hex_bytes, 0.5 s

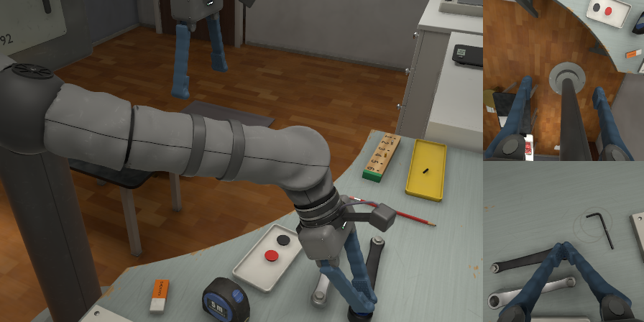R 191 546 427, 45 86 -24, -48 0 -88, 0. L -72 336 765, 0 100 0, -46 0 -89, 124. Camera 588, 1 56 83, 100 -1 0

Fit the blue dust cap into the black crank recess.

8387F679A8008007FFFEF7FF7FF8008008007FF000
